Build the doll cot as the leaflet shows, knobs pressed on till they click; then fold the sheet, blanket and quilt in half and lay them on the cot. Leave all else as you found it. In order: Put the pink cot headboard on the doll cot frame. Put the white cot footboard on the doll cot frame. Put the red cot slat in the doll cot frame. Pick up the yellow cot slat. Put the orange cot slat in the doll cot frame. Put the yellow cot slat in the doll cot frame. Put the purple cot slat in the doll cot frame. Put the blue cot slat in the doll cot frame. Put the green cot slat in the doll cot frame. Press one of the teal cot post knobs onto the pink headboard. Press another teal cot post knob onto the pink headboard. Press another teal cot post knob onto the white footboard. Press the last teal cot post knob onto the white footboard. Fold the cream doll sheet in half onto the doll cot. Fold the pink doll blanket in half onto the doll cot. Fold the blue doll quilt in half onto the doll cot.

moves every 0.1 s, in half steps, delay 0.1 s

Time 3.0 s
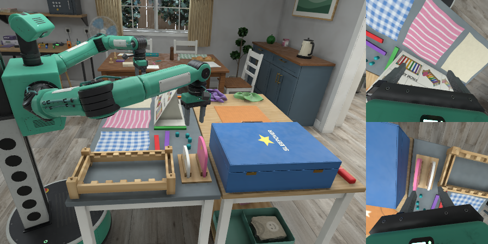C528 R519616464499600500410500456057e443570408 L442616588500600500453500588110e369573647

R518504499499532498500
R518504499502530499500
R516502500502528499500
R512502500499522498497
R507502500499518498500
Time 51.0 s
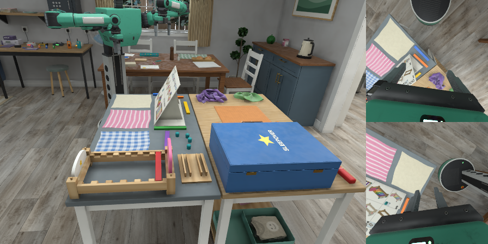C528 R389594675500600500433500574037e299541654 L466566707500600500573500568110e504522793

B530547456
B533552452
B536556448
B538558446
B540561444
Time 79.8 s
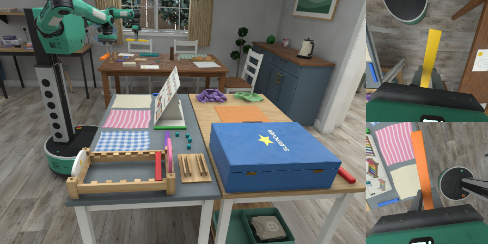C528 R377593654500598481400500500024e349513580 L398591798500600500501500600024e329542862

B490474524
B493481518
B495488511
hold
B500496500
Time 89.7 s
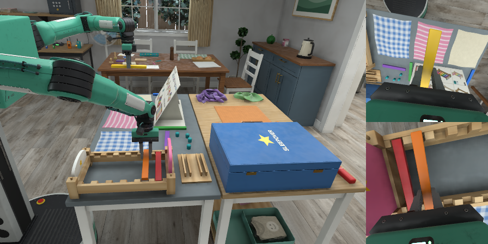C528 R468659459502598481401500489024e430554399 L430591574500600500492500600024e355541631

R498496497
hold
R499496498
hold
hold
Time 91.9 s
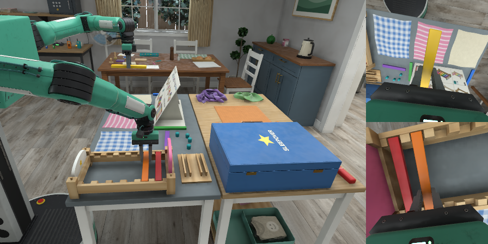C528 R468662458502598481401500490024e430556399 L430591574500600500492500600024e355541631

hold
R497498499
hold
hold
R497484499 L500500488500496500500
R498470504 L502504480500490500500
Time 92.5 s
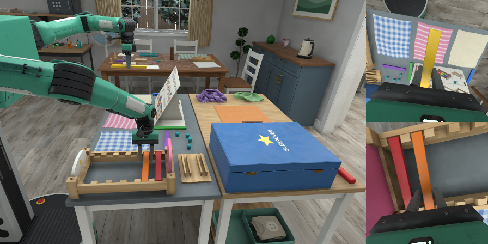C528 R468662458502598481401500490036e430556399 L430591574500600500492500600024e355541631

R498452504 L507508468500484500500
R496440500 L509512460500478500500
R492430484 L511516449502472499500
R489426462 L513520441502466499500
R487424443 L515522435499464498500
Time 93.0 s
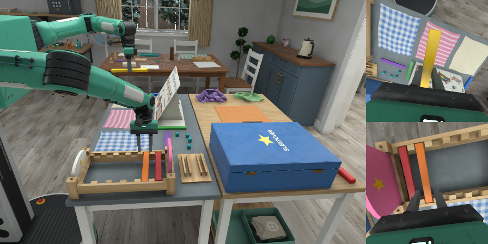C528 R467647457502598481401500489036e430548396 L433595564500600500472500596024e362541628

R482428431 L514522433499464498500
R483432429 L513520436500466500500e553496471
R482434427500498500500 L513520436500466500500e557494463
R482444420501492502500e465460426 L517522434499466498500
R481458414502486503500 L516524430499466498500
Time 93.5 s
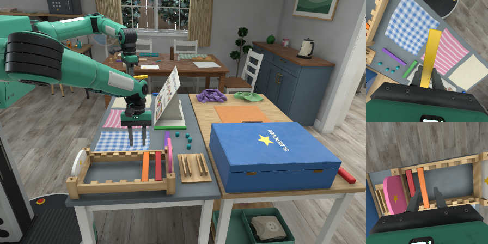C528 R463629439503598481401501488036e424535377 L437602548500600500443500582024e375541620

R482470408505482504500 L517524420500468500500
R483480405507478503500 L517528408500470500500
R482482404507476503500 L519528403501470497500
R480482405505474504500 L517528404499470498500
R480482405505474504500e437502426 L518528405499470498500e568510427
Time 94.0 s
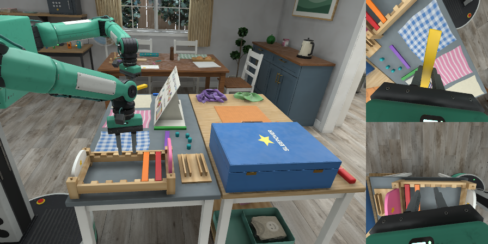C528 R459623415503599487405499469036e410531353 L442610525500600500422500562024e392543607

R481482406505476504500e430514423 L519528407499472498500
R481482406505476504500e431532427 L519528407499472498500
R481482406505476504500 L518530405500470500500
R480482405507476503500 L520528404500470500500
R480482407507474503500 L518530405499472498500
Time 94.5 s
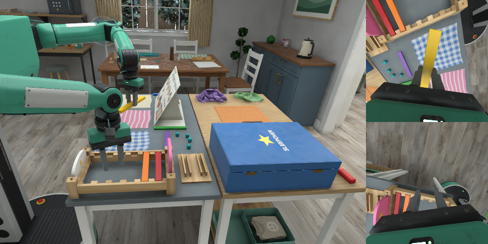C528 R454618390503600493415499448036e390536333 L447618499499600500408499539024e408546586

R481482414505476504500 L519528407499472498500
R482482420505478504500 L517530408499470498500
R485486432504482502500 L517530408499472498500
R488488444504484502500 L517534408499474498500
R490488460501488502500 L515542412499476498500
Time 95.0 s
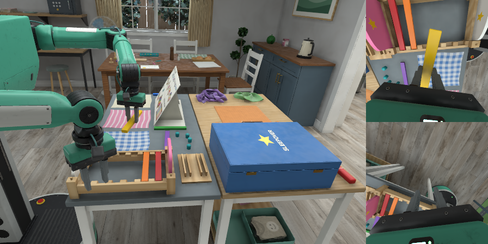C528 R450615368501600499427500432036e372541321 L452626474499600500401499514024e418552562

R492490472501492502500 L512552418499478498500
R495494487 L508558423499480498500
L507560426499482498500
L506560436499486498500
L503562451499488498500
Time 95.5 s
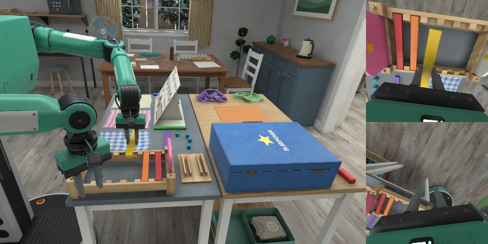C528 R449614362500600500430500428036e367543319 L455641452499600500400499494024e420562539

L501560474
L499554491
L499542498
L498530501
L497516502
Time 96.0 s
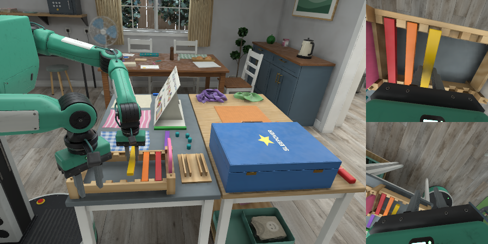C528 R449614363500600500430500429036e367543319 L455655446500600500400500490024e419572529

hold
L499498503500498500500
L499496503
L498496501500500500500
hold
hold
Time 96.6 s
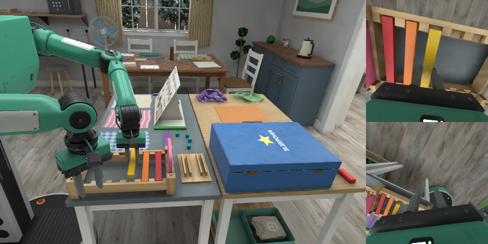C528 R449614363500600500430500429036e367543319 L456657446500600500401500490024e418573528

R498496504 L498498504
L497498507
hold
R498498504
hold
hold
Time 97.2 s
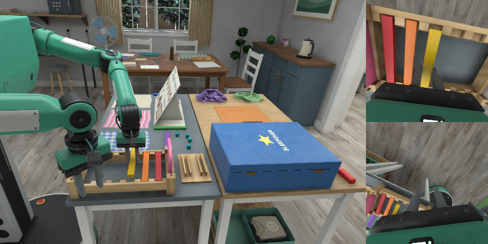C528 R449613363500600500430500429036e367542319 L455657447500600500401500490024e418573529

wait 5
L497498499
L498500497
L498502492
L497504490
L495504491
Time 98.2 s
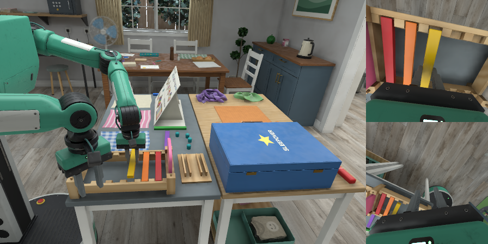C528 R449614363500600500430500429036e367542319 L455657445500600500401500490024e418574527

L497506495
L498506497
L499508498
L498508501
L497510502
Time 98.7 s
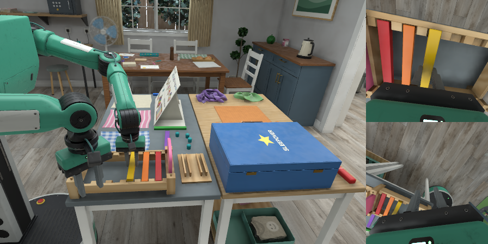C528 R449614363500600500430500429036e367542319 L455660444500600500401500490024e417575525

L497510502
L497510502
L498508501
L498508501
L498510501
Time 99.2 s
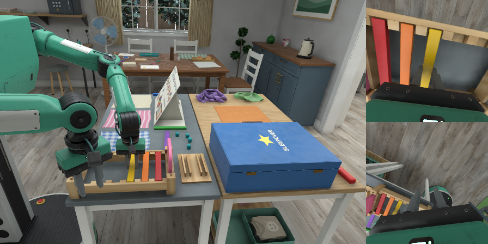C528 R449614363500600500430500429036e367542319 L455663444500600500401500490024e417577524

L497496502
hold
hold
hold
hold
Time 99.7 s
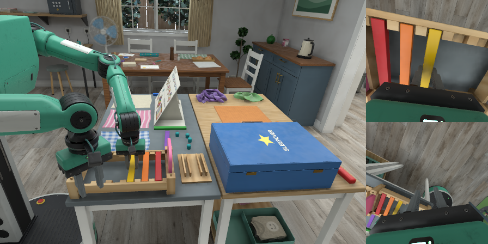C528 R449614363500600500430500429036e368542319 L455663444500600500401500490024e417577524

hold
L499498503500500500513
hold
hold
hold
hold
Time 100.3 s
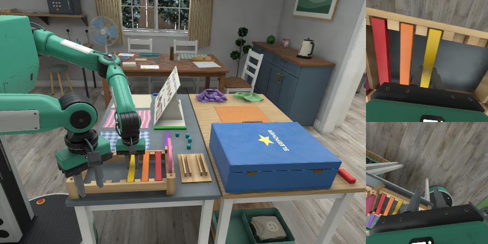C528 R449614363500600500430500429036e367542319 L455663444500600500401500490024e417577524

L497498502
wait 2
L498484501
L498466501
L499448503
L498440508
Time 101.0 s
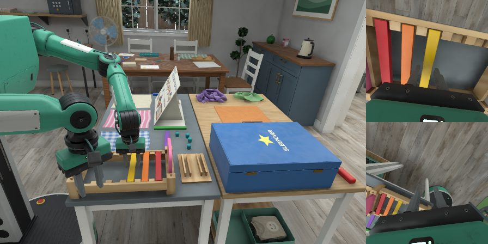C528 R449614363500600500430500429036e367542319 L455660444500600500401500490037e417575525

L504440530
L508452556
L515470580
L517486595
L518494604
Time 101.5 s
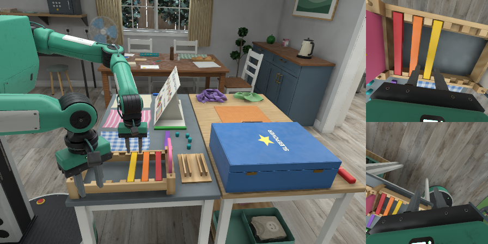C528 R449614363500600500430500429036e368542319 L457647454500600500401500490037e420567537

L518494604
L519494603
L523494601
L531498598
L540500595500502500500
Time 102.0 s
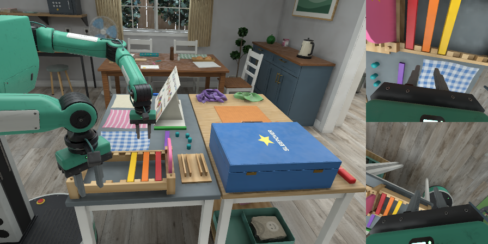C528 R449614363500600500430500429036e367543319 L464646480500600500401500490037e418565559

L549504590500504500500
L553504589500506500500
L555506588
L554506587502504499500
L546514573502504499500
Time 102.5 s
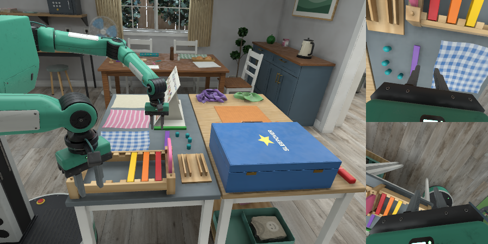C528 R449614363500600500430500429036e367543319 L477647504500600500400500493037e415565569

L538524559500504500500
L521538534
L508544516
L500540504
L497530502
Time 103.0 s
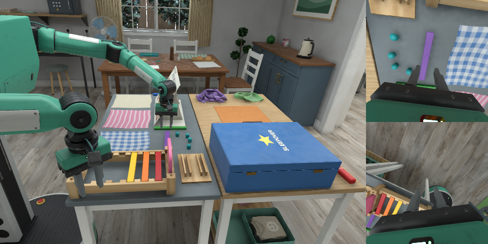C528 R449614363500600500430500429036e367543319 L486655516500600500400500496037e414570569

L498516501
hold
hold
hold
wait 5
L500522500
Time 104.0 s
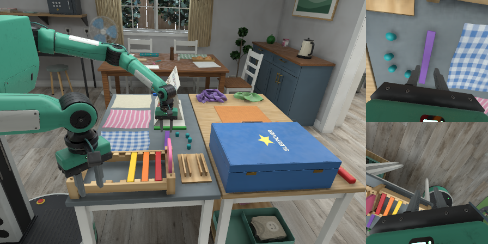C528 R449614363500600500430500429036e367543319 L486660516500600500400500496037e414573568

L503546498
L502558499
L503552501
L498532501
L497510502
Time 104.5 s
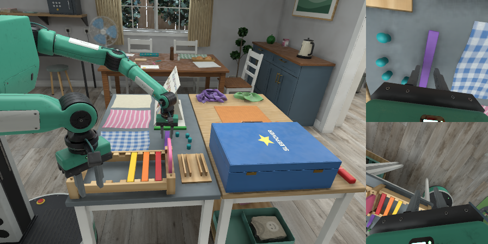C528 R449614363500600500430500429036e367543319 L487670516500600500400500496037e414579562

hold
hold
L498498501
L498502501
L498506501
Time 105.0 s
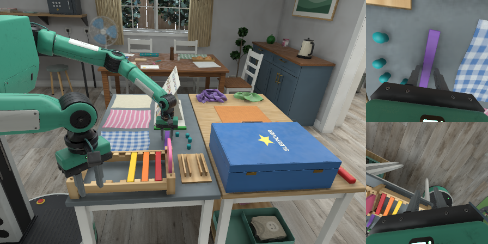C528 R449614363500600500430500429036e367543319 L487672516500600500400500496037e413580562

L498508501
L497508502
L497508502
L497508502
L497508502
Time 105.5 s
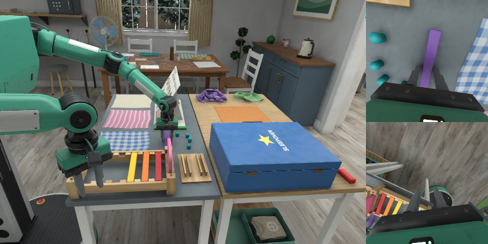C528 R449614363500600500430500429036e367543319 L488675516500600500400500496037e413582561

L497508502
L498508501
L497498502
hold
L498498501
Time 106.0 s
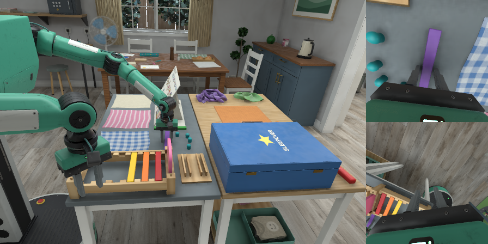C528 R449614363500600500430500429036e367543319 L487676516500600500400500496037e413583560

hold
hold
hold
L498498501500500500463
hold
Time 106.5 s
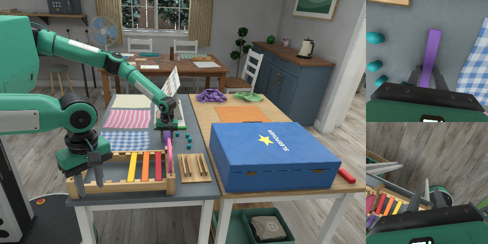C528 R449614363500600500430500429036e367543319 L487676516500600500400500496037e413583560

hold
hold
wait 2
L497484502
L497468502
L497450499
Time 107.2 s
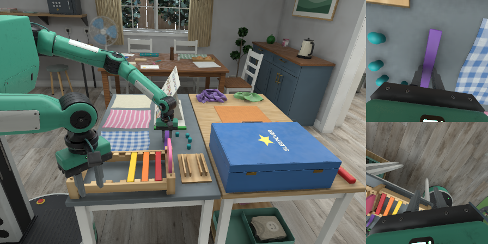C528 R449614363500600500430500429036e367543319 L487674516500600500400500496024e413582560

L490440494
L472436480
L448442464
L432450449
L425456445
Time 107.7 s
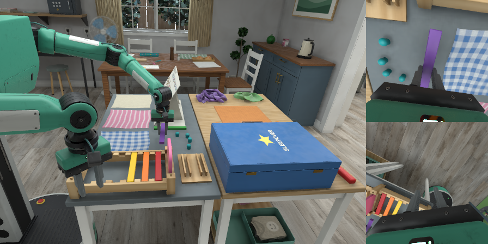C528 R449614363500600500430500429036e367543319 L480660510501600500400501496024e413573568

L422460444
L421460442
L422464440
L426470435
L429480428500498500500
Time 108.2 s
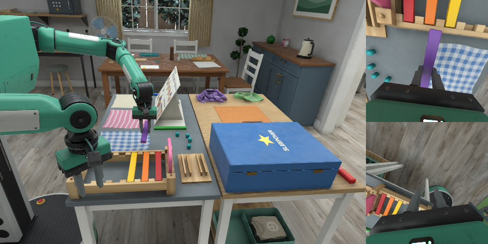C528 R449614363500600500430500429036e367543319 L460650495500600500400500496024e413567572

L433490423500496500500
L433494419
L433494419498498501500
L434494421498498501500e514504442
L435494422500496500500e514502438
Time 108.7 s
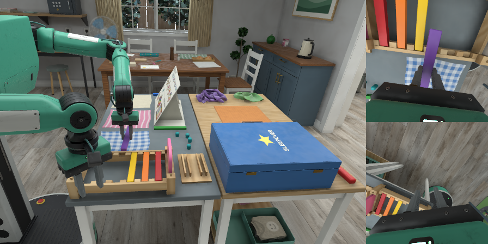C528 R449614363500600500430500429036e367543319 L442648474500600500400500493024e416567563

L434494421
L433494419500498500500
L436494420498496501500
L437496421
L442506430
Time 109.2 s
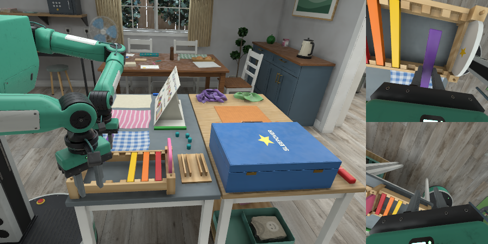C528 R449614363500600500430500429036e367542319 L425647453499600500401499490024e419568546

L451520441499498498500
L467536457
L479542473500500500500
L487536482
L491526489
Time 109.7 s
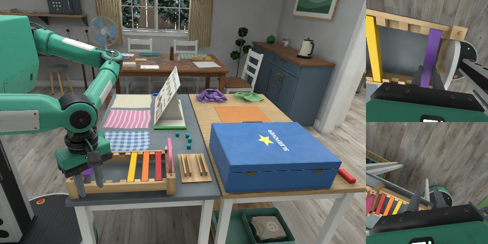C528 R449614363500600500430500429036e368542319 L416654440499600500401499489024e418574532

L491514493
hold
hold
hold
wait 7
L499502505
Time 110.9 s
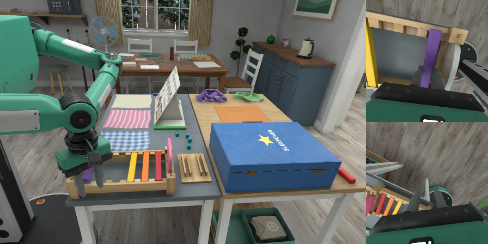C528 R449614363500600500430500429036e368542319 L415657439500600500401500489024e417577529

L499506505
L499508505
L499510505
L498510504
L498510501
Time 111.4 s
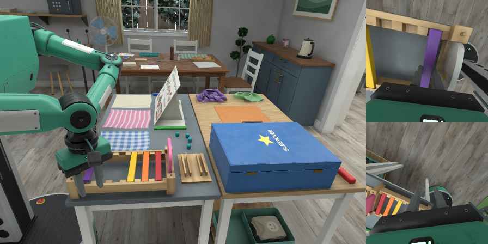C528 R449614363500600500430500429036e368542319 L415660440500600500401500489024e417578530

L498510501
L497510502
L497510502
L498510501
L498510501
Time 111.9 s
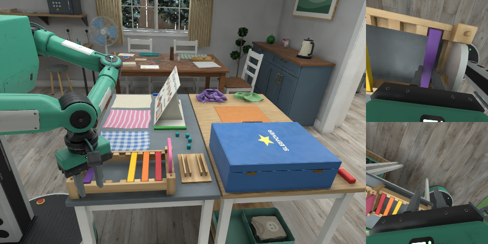C528 R449614363500600500430500429036e368542319 L415663440500600500401500489024e417580530

L498510501
L498498501
hold
hold
hold
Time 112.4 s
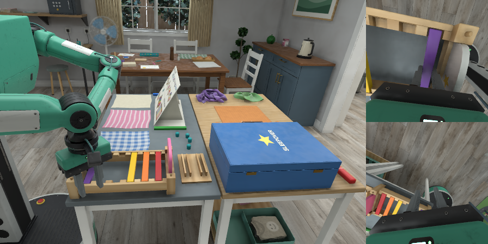C528 R449614363500600500430500429036e368542319 L415663440499600500401499489024e416580529

hold
hold
L499498503500500500510
L499498503500500500509
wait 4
L497482502
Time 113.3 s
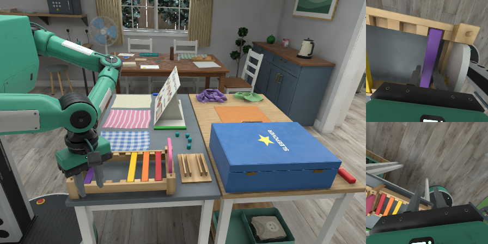C528 R449614363500600500430500429036e368542319 L415663440499600500401499489033e416580529

L499464503
L499444503
L500432504500498500500
L509422518499492498500
L516424535499486498500
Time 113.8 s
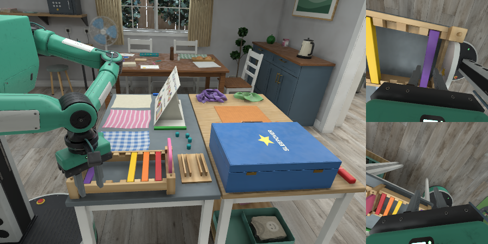C528 R449614363500600500430500429036e368542319 L415653440500600500401500489033e418574531

L521434543500482500500
L520446542500482500500
L518462534500486500500
L512472523500490500500
L505486513
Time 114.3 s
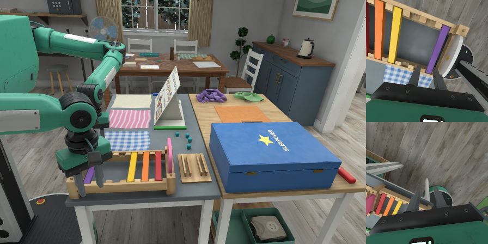C528 R449613363500600500430500429036e368542319 L421637449500600500403500475033e420565542

hold
L497498502
hold
hold
B500505500
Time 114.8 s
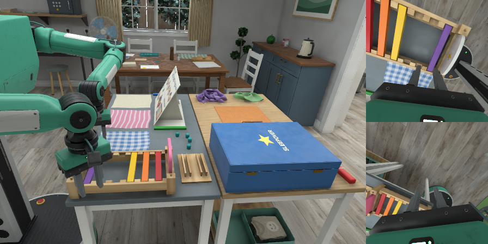C528 R449614363500600500430500429036e368542319 L422636451500600500404500473033e420564543

B501514500
B501525501
B502535501
B502544502
B503552502
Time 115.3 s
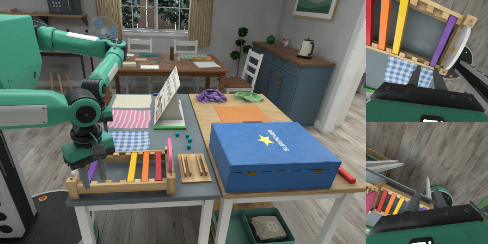C528 R449614372500600500430500428036e368542329 L421636460500600500404500473033e419564554

B503559502
B503563502
B503567502
B504570503
B504571503
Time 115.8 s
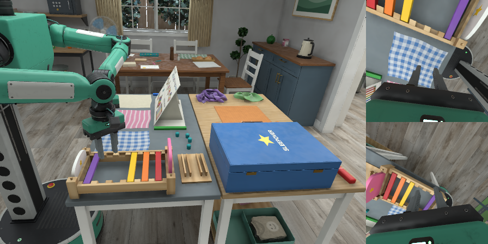C528 R449614405500600500431500428036e368542360 L420636492500600500404500472033e418564585

B503569503
B503567502
B503562502
B503556502
B503549502
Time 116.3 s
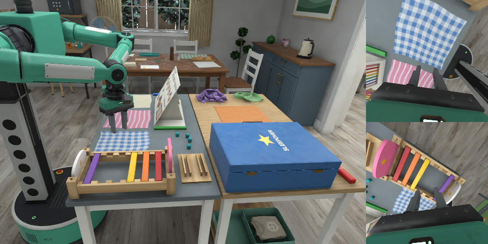C528 R448613442500600500431500427036e367542397 L419636529500600500404500471033e416564622

B502542501
B501533501
B501522501
B501511501
hold
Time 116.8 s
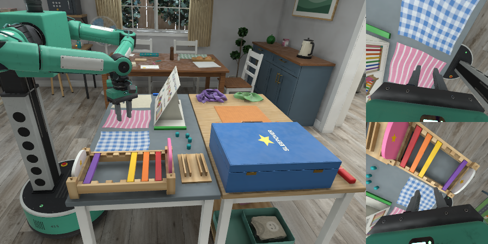C528 R447613463500600500432500427036e367542417 L418636550500600499404500471033e414564642

hold
hold
hold
hold
hold
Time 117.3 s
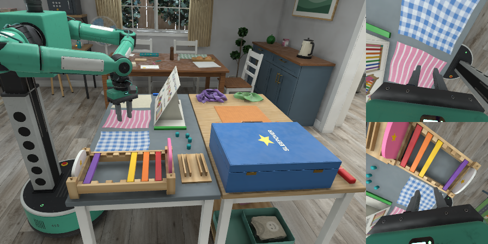C528 R447614463500600500432500427036e367542418 L418636550500600500404500471033e414564643

hold
hold
hold
hold
R498502515499496498500 L500498516500496500500
